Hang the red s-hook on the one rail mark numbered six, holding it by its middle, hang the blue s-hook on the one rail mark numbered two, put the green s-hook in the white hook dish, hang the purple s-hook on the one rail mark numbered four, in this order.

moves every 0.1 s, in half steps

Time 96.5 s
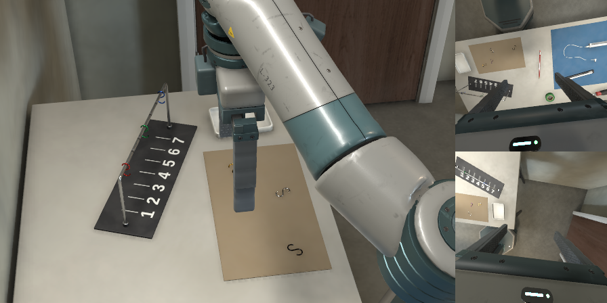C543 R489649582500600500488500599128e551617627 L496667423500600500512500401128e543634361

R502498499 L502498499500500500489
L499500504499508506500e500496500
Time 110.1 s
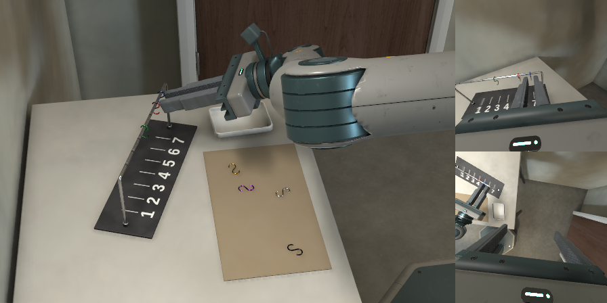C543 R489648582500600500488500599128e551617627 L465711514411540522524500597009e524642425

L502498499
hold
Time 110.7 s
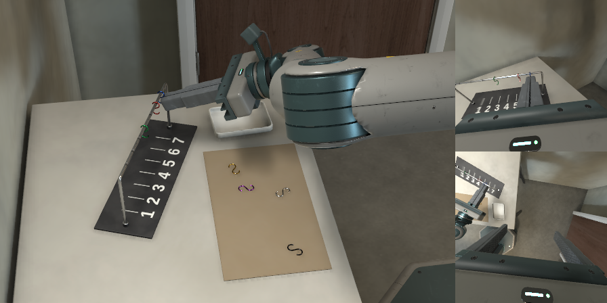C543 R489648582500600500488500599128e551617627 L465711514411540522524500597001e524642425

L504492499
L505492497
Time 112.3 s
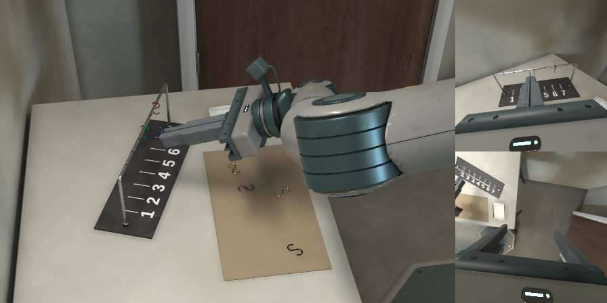C543 R489648582500600500488500599128e551617627 L466708484411540522524500597001e526636399

L468500415
L472500442
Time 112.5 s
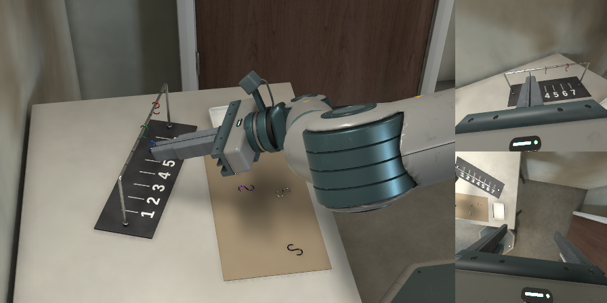C543 R489648582500600500488500599128e551617627 L463708477411540522524500597001e528634392

L482500469
hold
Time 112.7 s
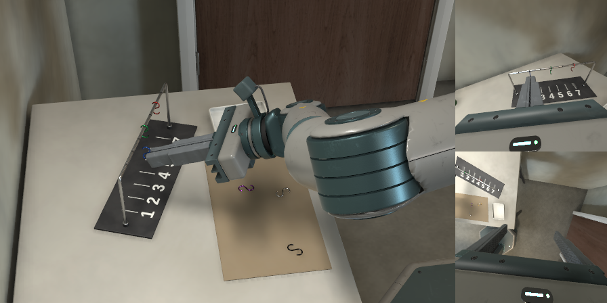C543 R489648582500600500488500599128e551617627 L461709474411540522524500597001e529634389

hold
hold
hold
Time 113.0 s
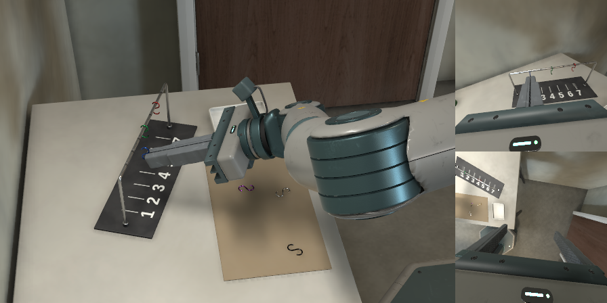C543 R489649582500600500488500599128e551617627 L461709474411540522524500597001e529634389

L492500500
L483500502500498500500
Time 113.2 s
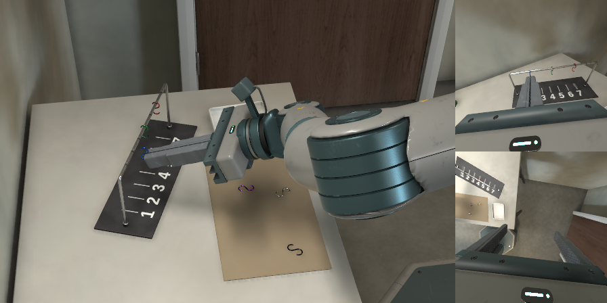C543 R489648582500600500488500599128e551617627 L461709474411540522524500597001e529634389

L479502503
L483502504
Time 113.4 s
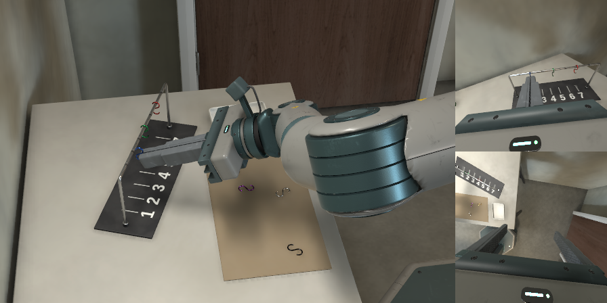C543 R489648582500600500488500599128e551617627 L458709475411541521523500597001e529634390

L487502503
L491500502
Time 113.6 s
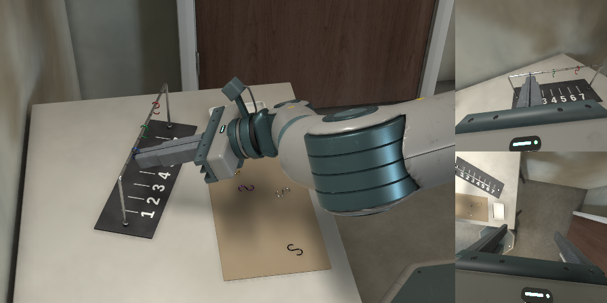C543 R489649582500600500488500599128e551617627 L457709475411541521523500597001e528634391

L494502501
L494502501
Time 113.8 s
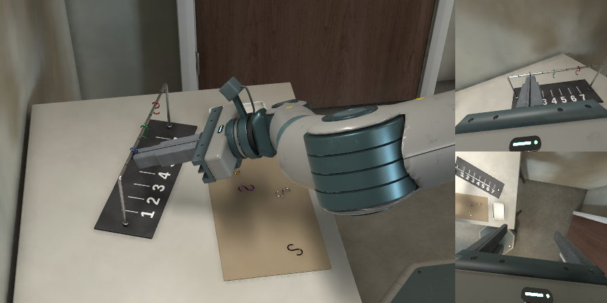C543 R489648582500600500488500599128e551617627 L456710475411541521523500597001e528634391

L496502499
L498502500
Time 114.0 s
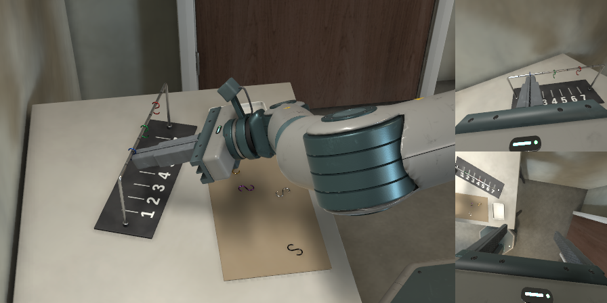C543 R489648582500600500488500599128e551617627 L456710475411541521523500597001e528635392

L500502500
L500502498
